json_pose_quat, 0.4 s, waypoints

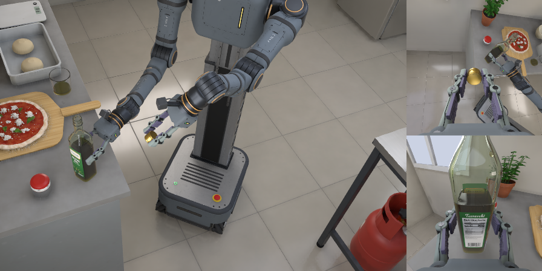R 682 -281 121, 95 -27 -18, -28 -96 0, 61. L 700 -26 360, 30 -55 -78, -72 -66 20, 31. Camera 1473 291 1337, -64 -15 -75, -33 94 10
{"right": {"position": [0.682, -0.281, 0.121], "rotation": [0.088, 0.759, -0.108, 0.636], "gripper": 0.061}, "left": {"position": [0.700, -0.026, 0.360], "rotation": [0.214, 0.875, -0.350, 0.256], "gripper": 0.031}}

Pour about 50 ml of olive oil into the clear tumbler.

{"right": {"position": [0.662, -0.294, 0.161], "rotation": [0.057, 0.730, -0.152, 0.664], "gripper": 0.051}, "left": {"position": [0.699, -0.026, 0.361], "gripper": 0.000}}
